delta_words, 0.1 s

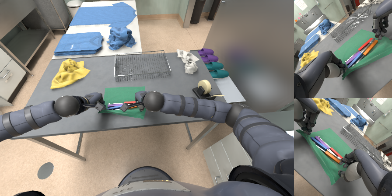R -37 551 338, -7 100 0, -31 -2 95, 16, tips 14 31 124, 22 63 127, 3 61 126, -13 62 122, -28 65 110. L -228 548 330, 9 100 3, -11 4 -99, 0, tips 13 -47 124, 22 -50 126, 3 -48 126, -12 -47 122, -28 -49 109. Base. Head -6 54. Camera 1437, 0 81 58, 100 0 0

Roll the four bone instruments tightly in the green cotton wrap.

R left 4 down 2 near 11 tipnear 1 tipright 1 open 20t500489500i499510499m501511499r500511499l501509499 L right 0t505474487i498516493m501507496r500499500l500499500 B500500500 E499500
